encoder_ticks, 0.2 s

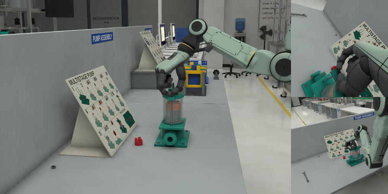R joints 24 11 104 29 -92 -47, 579 -103 185, 0 -1 -100, 86 50 -1, 0, tips 16 43 129, 30 67 132, 8 54 85, -13 50 75. Torso joints 828. Base. Camera 435 1216 448, 17 -96 -20, -98 -17 -1
2320,2177,3235,2374,1004,1511,0,16,43,129,30,67,132,8,54,85,-13,50,75,828,0,0,2048

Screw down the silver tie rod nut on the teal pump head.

2320,2176,3235,2373,1005,1511,0,22,48,126,26,62,129,8,54,84,-13,50,75,828,0,0,2048
